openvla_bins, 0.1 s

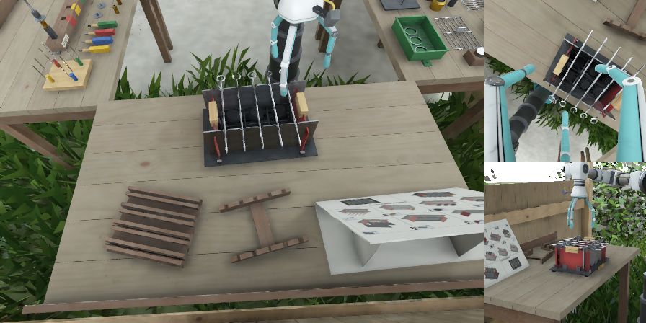R 132 -233 609, 13 44 89, -99 14 7, 140, tips 0 -77 200, 66 38 200, -66 38 200. Base. Camera 697, -4 -45 -89

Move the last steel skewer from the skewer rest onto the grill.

128 128 128 128 128 128 246 128 124 127 132 130 127 124 130 127 128 128 128
